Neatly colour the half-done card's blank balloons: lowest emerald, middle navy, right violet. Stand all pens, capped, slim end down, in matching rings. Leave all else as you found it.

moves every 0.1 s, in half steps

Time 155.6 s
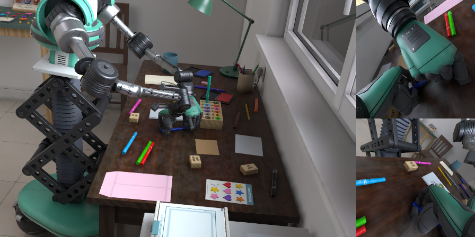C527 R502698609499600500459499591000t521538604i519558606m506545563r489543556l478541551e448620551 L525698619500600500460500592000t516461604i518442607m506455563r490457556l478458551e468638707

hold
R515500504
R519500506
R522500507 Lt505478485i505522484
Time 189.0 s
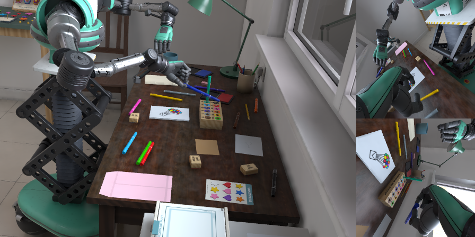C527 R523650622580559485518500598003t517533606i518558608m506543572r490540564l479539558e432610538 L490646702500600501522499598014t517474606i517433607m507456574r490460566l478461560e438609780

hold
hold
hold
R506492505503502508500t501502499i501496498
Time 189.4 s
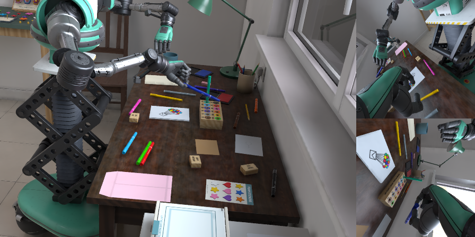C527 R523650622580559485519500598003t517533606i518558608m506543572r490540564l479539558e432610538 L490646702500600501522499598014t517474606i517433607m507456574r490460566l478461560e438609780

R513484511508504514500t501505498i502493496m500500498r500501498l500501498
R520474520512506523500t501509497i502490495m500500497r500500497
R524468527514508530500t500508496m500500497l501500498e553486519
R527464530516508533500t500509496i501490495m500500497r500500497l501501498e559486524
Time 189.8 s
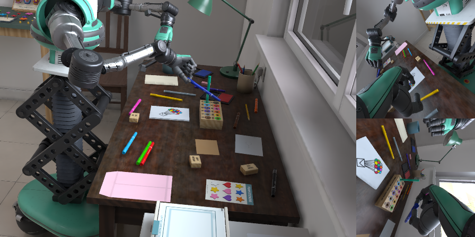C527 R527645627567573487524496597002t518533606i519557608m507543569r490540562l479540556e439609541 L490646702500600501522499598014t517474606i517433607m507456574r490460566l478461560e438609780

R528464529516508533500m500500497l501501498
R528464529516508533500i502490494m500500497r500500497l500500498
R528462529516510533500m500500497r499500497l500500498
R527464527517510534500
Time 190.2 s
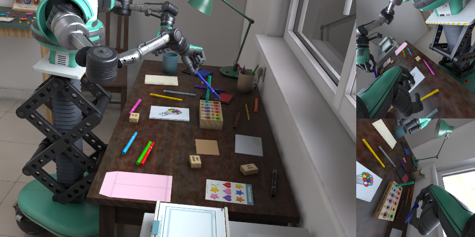C527 R531640632550586491530492595002t518534606i519557608m507543566r490540559l479540554e450607547 L490646702500600501522499598014t517474606i517433607m507456574r490460566l478461560e438609780

R527464527517510534500m500500497r500501498l500501498
R530466528516508533500
R530466528516508533500
R530466528516510533500m500502499r499501499l500501499
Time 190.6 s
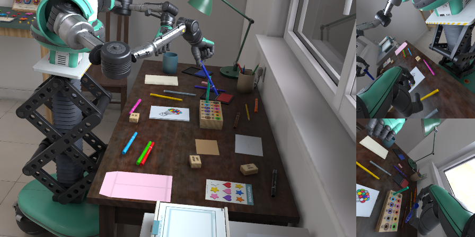C527 R537632639524597500539490592002t518534606i519557608m507544563r490541557l479541552e460606555 L490646702500600501522499598014t517474606i517433607m507456574r490460566l478461560e438609780

R529466526516510533500
R529466526515508531500
R527468527516508533500
R528468529516510533500
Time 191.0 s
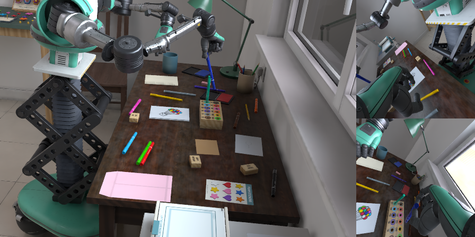C527 R541626645501599510547490588003t518534606i519557608m507545563r490542556l478542551e469603565 L490646702500600501522499598014t517474606i517433607m507456574r490460566l478461560e438609780

R529468526516510533500
R527470525514508530500
R523474523511508526500
R518480519510506520500
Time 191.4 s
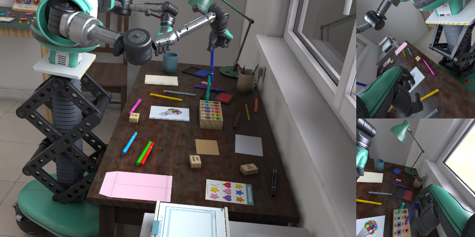C527 R545621650483597519553493584003t518534606i519557608m507545563r490542556l478542551e475600576 L490646702500600501522499598014t517474606i517433607m507456574r490460566l478461560e438609780

R514486512508504514500
R506492505
R501496502501502502500
hold
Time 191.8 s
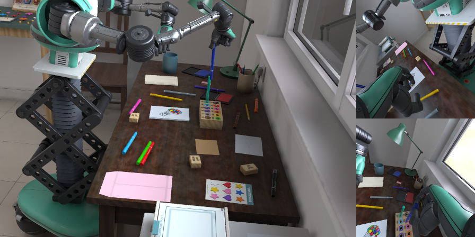C527 R547619652477595522555494583003t518534606i519557608m507545563r490542556l478542551e477598580 L490646702500600501522499598014t517474606i517433607m507456574r490460566l478461560e438609780

hold
R500500500500500500500
R500504500
R498522501
R497544500e494516492
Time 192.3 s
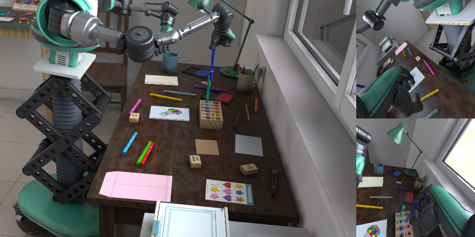C527 R547620652477595522555494583003t518534606i519557608m507545563r490542556l478542551e477599580 L490646702500600501522499598014t517474606i517433607m507456574r490460566l478461560e438609780

R497566500t502509496r500501499
R497574500
R497582500
R497578500
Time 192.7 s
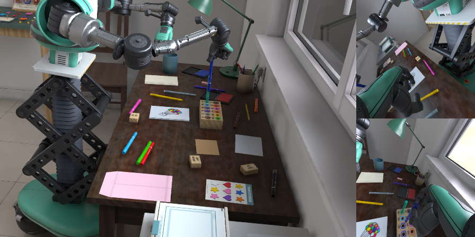C527 R546635652477595522555494583003t519533607i520557608m507545563r490543556l478542551e475606579 L490646702500600501522499598014t517474606i517433607m507456574r490460566l478461560e438609780

R499572498
R499560498500500500500
R500546500
R500532500
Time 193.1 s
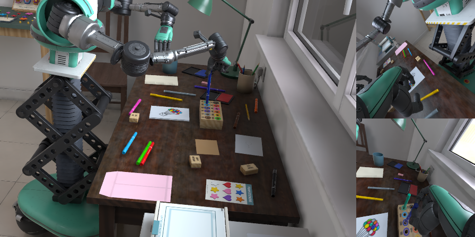C527 R546648652477595522555494583003t519533607i520557608m507545563r490543555l478542551e473612579 L490646702500600501522499598014t517474606i517433607m507456574r490460566l478461560e438609780

R500516500
hold
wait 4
R500498500
hold
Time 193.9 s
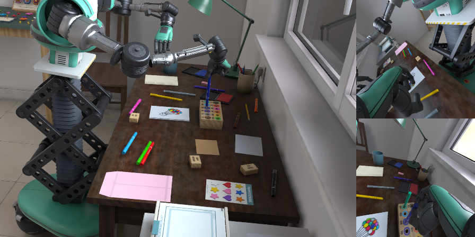C527 R546650652477595522555494583003t519533607i520557608m507545563r490543555l478542551e473613580 L490646702500600501522499598014t517474606i517433607m507456574r490460566l478461560e438609780

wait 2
R501500502
R501502502
R504506502
R504508502
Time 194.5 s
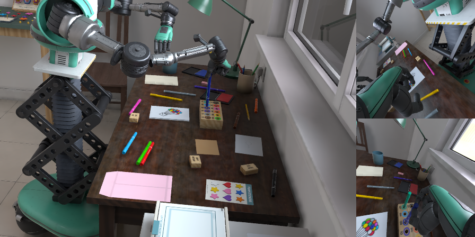C527 R547650652477595522555494583003t519533607i520557608m507545563r490543555l478542551e473613580 L490646702500600501522499598014t517474606i517433607m507456574r490460566l478461560e438609780

R504508502
R501508502
R500510500
R499512498
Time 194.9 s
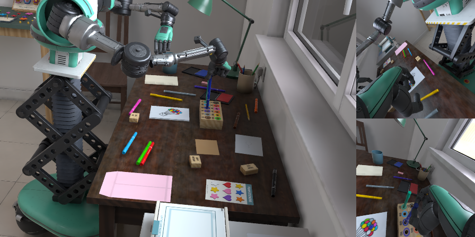C527 R547652653477595522555494583003t519533607i520557608m507545563r490543555l478542551e473613581 L490646702500600501522499598014t517474606i517433607m507456574r490460566l478461560e438609780

R499512498
R500512500
R500512500
R500512500e500498500
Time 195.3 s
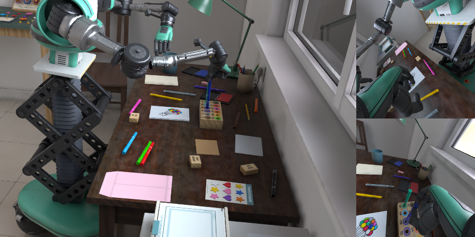C527 R547655652477595522555494583003t519533607i520557608m507545563r490543555l478542551e473614582 L490646702500600501522499598014t517474606i517433607m507456574r490460566l478461560e438609780

R500512500
R500510500
R498512501
R500512500
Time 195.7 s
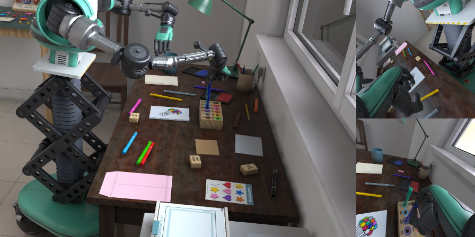C527 R547657653477595522555494583003t519533607i520557608m507545563r490543555l478542551e473614582 L490646702500600501522499598014t517474606i517433607m507456574r490460566l478461560e438609780

R500510500
R500510500
R500508500
R499508498
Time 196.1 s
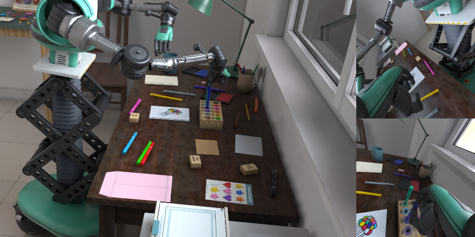C527 R547660652477595522555494583003t519533607i520557608m507545563r490543555l478542551e473615582 L490646702500600501522499598014t517474606i517433607m507456574r490460566l478461560e438609780

R500504500
R500502500
hold
hold
Rt500505498i500495497
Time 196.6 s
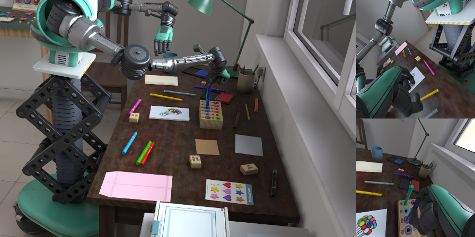C527 R547660652477595522555494583003t519533607i520557608m507545563r490543555l478542551e473616582 L490646702500600501522499598014t517474606i517433607m507456574r490460566l478461560e438609780

Rt499500500i500499500
Rt500499500i500501500
Rt500498500i500502500
Rt500497500i500502499
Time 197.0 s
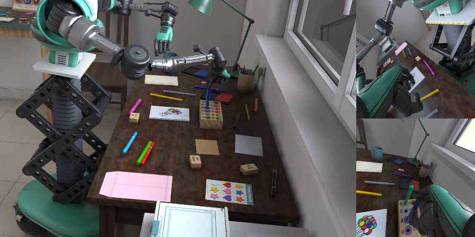C527 R547660652477595522555494583005t518532607i519558609m507545563r490543555l478542551e473616582 L490646702500600501522499598014t517474606i517433607m507456574r490460566l478461560e438609780

Rt500497500i500503500
Rt500496500i500506500m500499504r500499504l501498502
Rt500498500i499505500m500498507l500499503
Rt500500499m500498507r500498507l501498505
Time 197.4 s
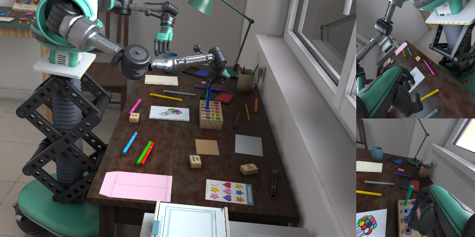C527 R547660652477595522555494583011t518528607i519564608m507544566r490542558l478541553e473616582 L490646702500600501522499598014t517474606i517433607m507456574r490460566l478461560e438609780

Rm500499507r500499504l500499503
Rt499501500m500500505
Rr500500502l500500502
Rr500500502
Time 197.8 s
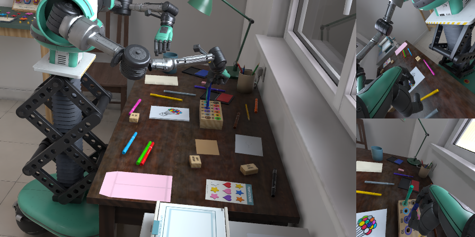C527 R547660652477595522555494583010t518529607i518565608m507543573r490540563l478540557e473616582 L490646702500600501522499598014t517474606i517433607m507456574r490460566l478461560e438609780

Rr500500502
Rr500500502l500500502
R500490500m500500501r500500502
R500476500
R500462500l501499501
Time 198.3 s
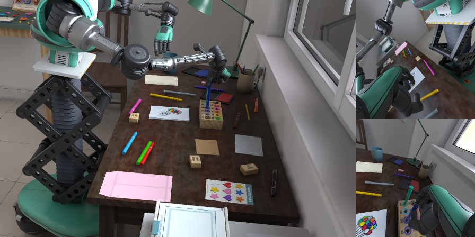C527 R547658653477595522555494583010t517529607i518565608m507543574r490540566l478540559e473615582 L490646702500600501522499598014t517474606i517433607m507456574r490460566l478461560e438609780

R499458498
R492458499
R478458501
R460466502
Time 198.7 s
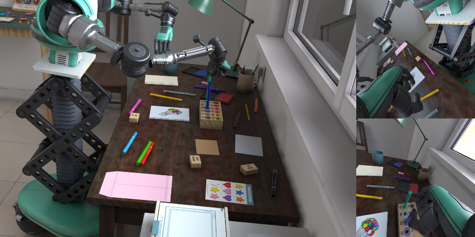C527 R546650652477595522555494583010t517529607i518565608m507543574r490540566l479539560e473613579 L490646702500600501522499598014t517474606i517433607m507456574r490460566l478461560e438609780

R441482503e477502450
R436496504
R446498504
R465500503
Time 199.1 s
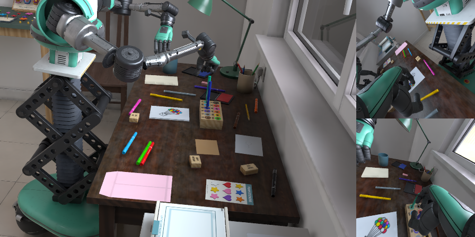C527 R534648653477595522556494583010t517529607i518565608m507543574r490540566l479539560e468614570 L490646702500600501522499598014t517474606i517433607m507456574r490460566l478461560e438609780

R486498500
hold
hold
R500500500
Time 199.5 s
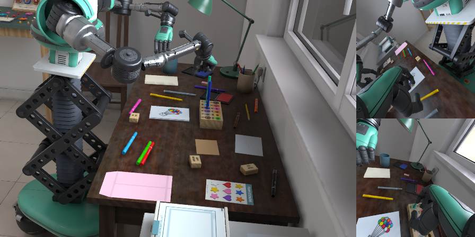C527 R532647653477595522555494583010t517529607i518565608m507543574r490540566l479539560e467614569 L490646702500600501522499598014t517474606i517433607m507456574r490460566l478461560e438609780

hold
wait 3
B500502503
B500508514
R498500501 B501517529
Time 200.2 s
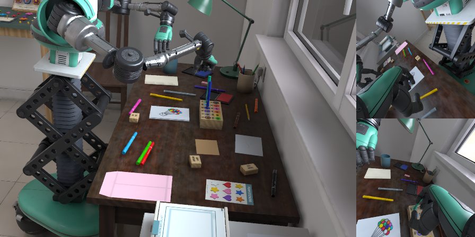C527 R533648657476595522553493584010t517529607i518565608m507543574r490540566l479539560e468614571 L489646705500600501519499598014t517474606i517433607m507456574r490460566l478461560e437609782

B501526545
B501534558
B500539568
B500543573
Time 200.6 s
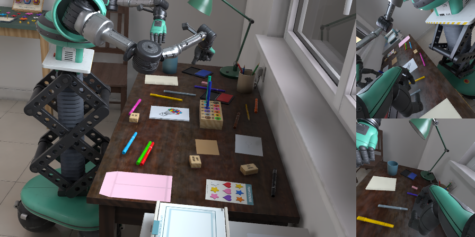C527 R532648695473595518538494592010t517529607i518565608m507543574r490540566l479539560e482614595 L481646735500600501503499600014t517474606i517433607m507456574r490460566l478461560e418609798

B499544576
B499543575
B500540570
B501535562
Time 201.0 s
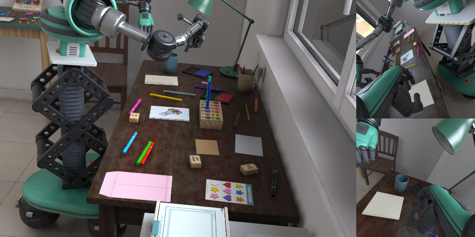C527 R521648738470595511519494598010t517529607i518565608m507543574r490540566l479539560e493614631 L463646767500600500482500598014t517474606i517433607m507456574r490460566l478461560e389609817

B501529550
B500520536
B500511520
hold
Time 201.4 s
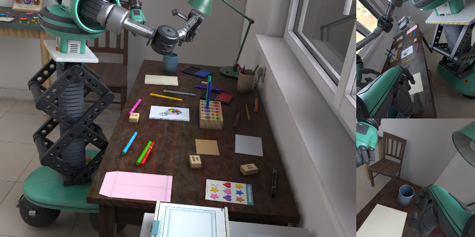C527 R514648756469595508510494599010t517529607i518565608m507543574r490540566l479539560e496614650 L453646780500600500473500596014t517474606i517433607m507456574r490460566l478461560e372609823

hold
L502498496
hold
R498500504
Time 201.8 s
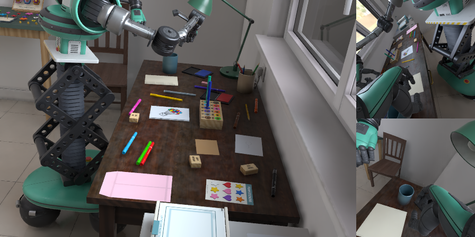C527 R515648755469595509510494599010t517529607i518565608m507543574r490540566l479539560e497614650 L454646779500600501473499596014t517474606i517433607m507456574r490460566l478461560e372609823

hold
hold
hold
R516510488502502496500t500498500i499502500
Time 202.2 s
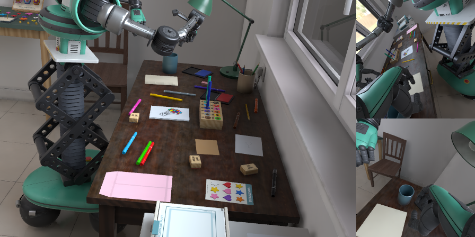C527 R515648755469595509510494599010t517529607i518565608m507543574r490540566l479539560e497614650 L454646779500600501473499596014t517474606i517433607m507456574r490460566l478461560e372609823

R535522477501504492500t500497500i499503500
R561536461503506488500
R577542453503508483500
R588546444501510484500
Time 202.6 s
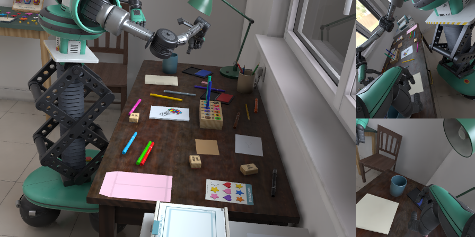C527 R528656748479597512514491599014t517526607i517567608m507543574r490540566l479539560e495616646 L454646779500600501473499596014t517474606i517433607m507456574r490460566l478461560e372609823

R589544446498508484500
R589544446498508484500
R589544446497508485500
R588548447495508486500
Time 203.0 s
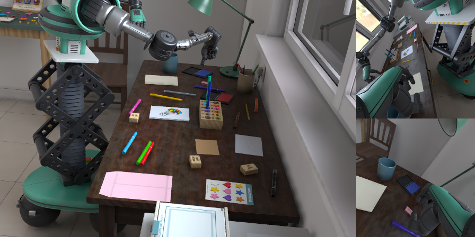C527 R545664738488599512518490598014t517526607i517568608m507543574r490540566l479539560e495617644 L454646779500600501473499596014t517474606i517433607m507456574r490460566l478461560e372609823

R586554451492506486500e503496522
R576564455488506487500
R566570462486506488500
R544572476486504490500
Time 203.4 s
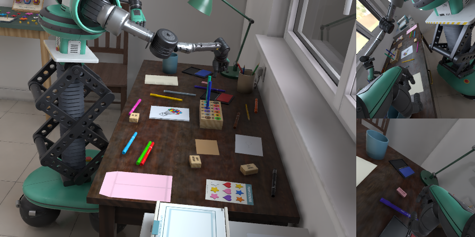C527 R562678728497600504522497598014t517526607i517568608m507543574r490540566l479539560e495617651 L454646779500600501473499596014t517474606i517433607m507456574r490460566l478461560e372609823

R523562488490502493500
R506544498
R500530500496500498500
R500516500
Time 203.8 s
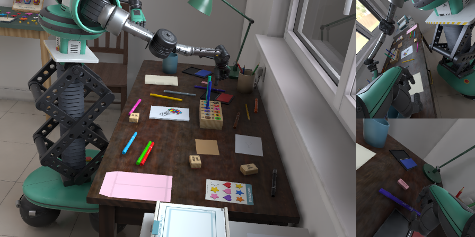C527 R564686727500600500522500598014t517526607i517568608m507543574r490540566l479539560e494619657 L454646779500600501473499596014t517474606i517433607m507456574r490460566l478461560e372609823

hold
hold
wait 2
R502506506
R501516512
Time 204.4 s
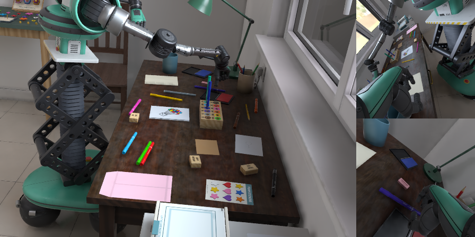C527 R564688727500600500522500598014t517526607i517568608m507543574r490540566l479539560e494619659 L454646779500600501473499596014t517474606i517433607m507456574r490460566l478461560e372609823

R502526516
R502532513502498499500
R503530510
R501526504
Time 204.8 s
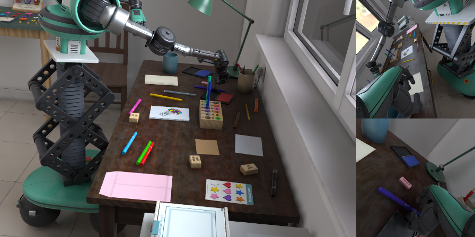C527 R565694730500600500521500598014t517526607i517568608m507543574r490540566l479539560e493619668 L454646779500600501473499596014t517474606i517433607m507456574r490460566l478461560e372609823

R501520502500500500500
R497516500e492480555
R496508501e494486536
Re497498512
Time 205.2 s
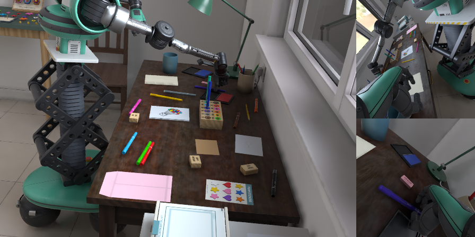C527 R564696730500600500521500598014t516527606i517568608m507543574r490540566l479539560e491616678 L454646779500600501473499596014t517474606i517433607m507456574r490460566l478461560e372609823

hold
hold
hold
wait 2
R497504500
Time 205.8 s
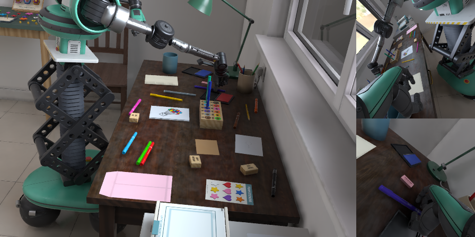C527 R565696730500600500521500598014t517527606i517568608m507543574r490540566l479539560e491616679 L454646779500600501473499596014t517474606i517433607m507456574r490460566l478461560e372609823

hold
Rt501502500i500497499
R499502498i500498499
Rt501505499i501495498m500500498r500500498l500500498
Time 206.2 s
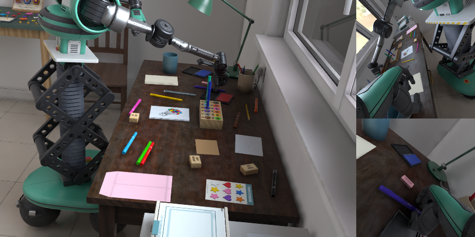C527 R564696730500600500521500598012t517528606i517566608m507543574r490540566l479539560e491615681 L454646779500600501473499596014t517474606i517433607m507456574r490460566l478461560e372609823

Rt501508498i501493497m500500497r500500497l501500497
Rt501509497i501492497m500500497
Ri501493498m500500497r500500497l501501497
Rt501505498m500500497r500500497
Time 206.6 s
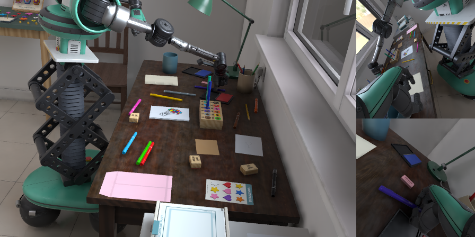C527 R564696730500600500521500598002t518535604i519559605m507543571r490540563l479539557e491614681 L454646779500600501473499596014t517474606i517433607m507456574r490460566l478461560e372609823

Rt500495503i499505503m500500502r500500502l500500503
R500502500t500494503i499506503m500499503r500501503l500500503
Rt500493503i499507503m500500504
Ri500502501r500500502l500500502
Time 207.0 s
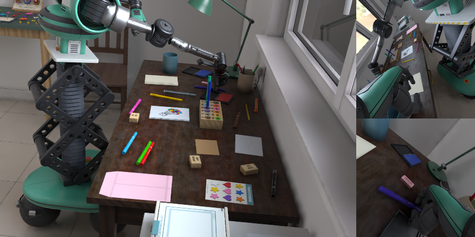C527 R564696730500600500521500598007t518531606i518563608m507543573r490541564l479539558e491615681 L454646779500600501473499596014t517474606i517433607m507456574r490460566l478461560e372609823

Rt499497501
Ri500498499
Ri500499499
R499500498
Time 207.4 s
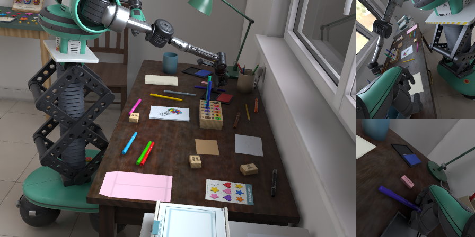C527 R564696730500600500521500598010t517529607i518564608m507543574r490540566l479539560e491615681 L454646779500600501473499596014t517474606i517433607m507456574r490460566l478461560e372609823

R499498498t500504500i501495500
R500498500t500505499
Ri500495500
Rt500503499i500495500
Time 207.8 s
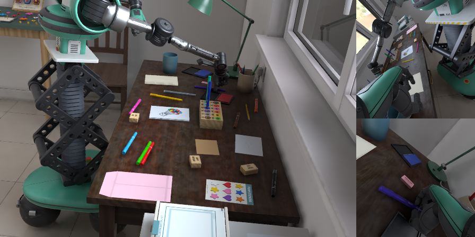C527 R564696730500600500521500598004t517533607i519559608m507543574r490540566l479539560e490614682 L454646779500600501473499596014t517474606i517433607m507456574r490460566l478461560e372609823

Rt500502500i500495500
Rt500502500i500495500
Rt500499499i500499499
Rt501503498i501496497m500500499r500500499l500500498
